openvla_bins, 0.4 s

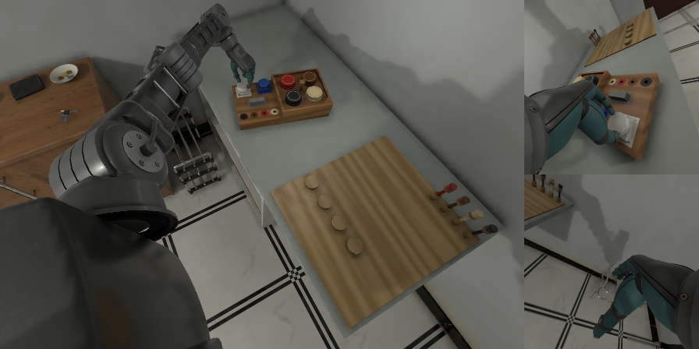R 342 646 322, 0 44 90, 95 -28 14, 96, tips 15 -12 123, 21 106 124, 4 106 125, -13 107 122. L -71 -356 905, 0 44 90, -85 -47 23, 20, tips 10 -21 124, 18 -68 125, 7 -44 69, -10 -42 62. Base. Head 72 64. Camera 1500, 0 -44 -90

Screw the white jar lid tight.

128 128 128 128 128 128 255 128 128 128 128 128 128 128 128 128 128 128 128 128 128 128 128 128 128 0 124 123 129 132 131 128 128 128 128 128 128 128 128 128 128 128 128
